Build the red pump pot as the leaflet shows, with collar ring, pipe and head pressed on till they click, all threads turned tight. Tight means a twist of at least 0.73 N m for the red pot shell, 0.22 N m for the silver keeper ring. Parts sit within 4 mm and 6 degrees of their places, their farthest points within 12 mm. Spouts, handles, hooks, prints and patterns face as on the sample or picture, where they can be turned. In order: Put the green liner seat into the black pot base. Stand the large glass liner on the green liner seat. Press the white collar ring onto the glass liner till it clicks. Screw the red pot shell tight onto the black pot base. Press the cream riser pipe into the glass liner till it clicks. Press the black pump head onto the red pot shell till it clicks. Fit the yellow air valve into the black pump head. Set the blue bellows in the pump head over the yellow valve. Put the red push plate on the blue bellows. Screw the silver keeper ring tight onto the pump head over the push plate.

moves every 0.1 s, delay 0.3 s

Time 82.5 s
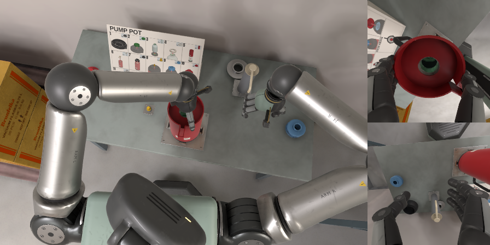C572 R568722335500600500402500519079t500451645i523548647m500547646r477547647e609637275 L502740344500600502530502405126t500577644i523427646m500423645r477429646e443623312

Lt500479506i500510503m500512504r500513503
Lt500500499i500500501m500500501r500500501
Lt500501500i500499500m500499500r500499500
hold
Lt500500501i500501501m500501500r500500501
Lt500500501i500500501m500500499
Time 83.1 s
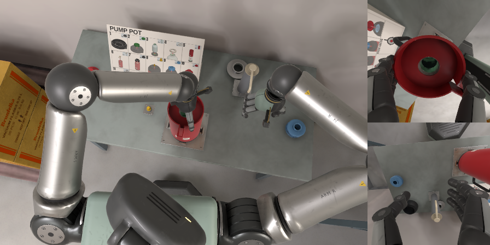C572 R568722335500600500402500519079t500451645i523548647m500547646r477547647e609637275 L501740344500600502528502404126t500579642i523425646m500421645r477427645e443623312

Lt500503498i500497498m500496497r500496500
Lt500505496i500493495m500492494r500490495
L499500499t500509493i500489492m500489492r500486492
Lt500506496i500492495m500493495r500491494
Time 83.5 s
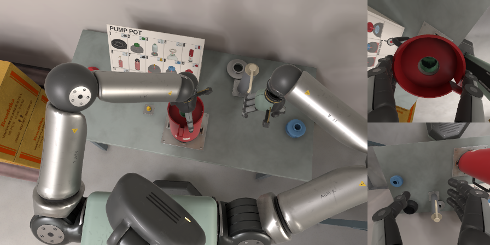C572 R568722335500600500402500519079t500451645i523548647m500547646r477547647e609637275 L501740344500600502526502403126t500581642i523423645m500420644r477425646e443623312

Li500496498m500498498r500496497
Lm500501501
L499497499m500503502
L499495499t500499500
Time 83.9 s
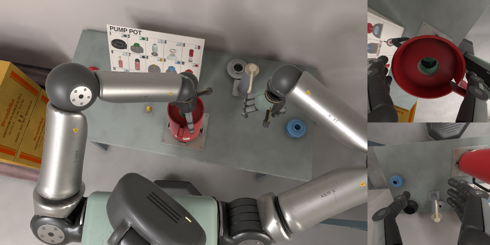C572 R568722335500600500402500519079t500451645i523548647m500547646r477547647e609637275 L502740344500600502525502403126t500587638i523414639m500411637r477414639e444623312

L499490499
L499484499m500501501
L499480498
L499479498
L498483498
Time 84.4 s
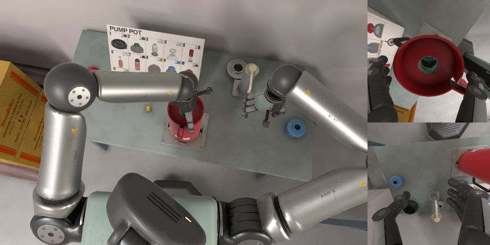C572 R568722335500600500402500519079t500451645i523548647m500547646r477547647e609637275 L501738344500600502525502403126t500587637i523413639m500413639r477414639e443622311

L499488499
L499493499
L499496500
hold
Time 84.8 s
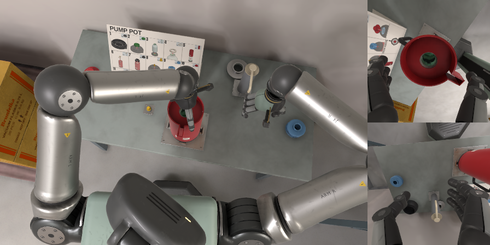C572 R568722335500600500402500519079t500451645i523548647m500547646r477547647e609637275 L501730344500600502525502403126t500587637i523413639m500414639r477414639e441618308

hold
hold
B503497500
B512490500
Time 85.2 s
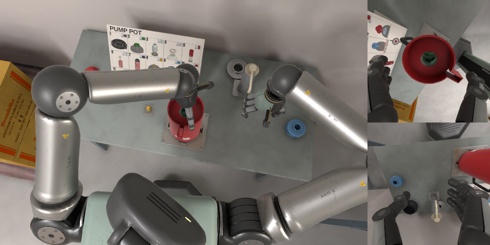C572 R568722335500600500402500519079t500451645i523548647m500547646r477547647e609637275 L502728344500600502525502403126t500587637i523413639m500414639r477414639e441617307

B524481500
B535472500
B542467500
B543466500
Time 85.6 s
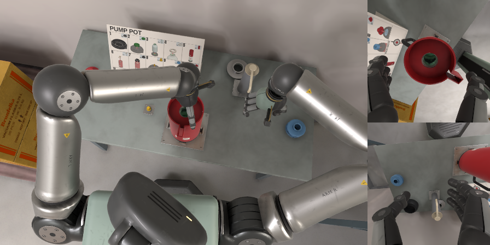C572 R570721337500600501402500519079t500451645i523548647m500547646r477547647e611637277 L503728346500600503525502403126t500587637i523414639m500414639r477414639e443618309

B539469499
B531475499
B520484500
hold
